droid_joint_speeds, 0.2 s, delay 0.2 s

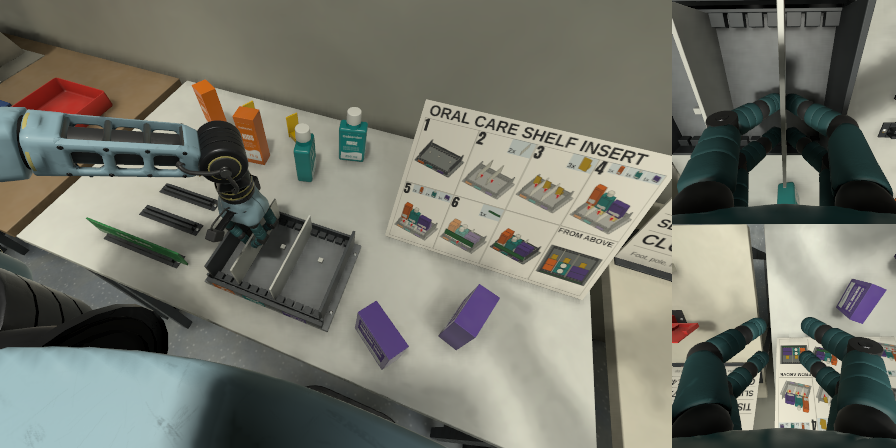R joints 119 89 -100 129 103 -104 -48, 342 -334 1155, 0 0 -100, 0 100 0, 30, tips 19 -23 131, 19 23 131, -19 23 131, -19 -23 131. L joints 93 76 -119 123 -103 68 138, 364 299 938, -1 -1 -100, 2 100 -1, 0, tips 19 7 131, 19 -8 132, -19 -8 131, -19 8 131. Torso joints 796. Base. Head 22 57. Camera 118 26 1483, 51 20 -84, 37 -93 0

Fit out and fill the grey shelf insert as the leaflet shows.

[0.00, -0.01, 0.00, -0.01, 0.00, 0.00, 0.00, 0.73, 0.000, 0.000, 0.000, 0.000, 0.000, 0.000, 0.000, 0.000, 0.000, 0.000, 0.000, 0.000, -0.06, -0.05, -0.02, -0.06, -0.03, -0.07, 0.01, 1.00, 0.000, 0.000, 0.000, 0.000, 0.000, 0.000, 0.000, 0.000, 0.000, 0.000, 0.000, 0.000, 0.000, 0.000, 0.000, 0.00, 0.00, 0.00]
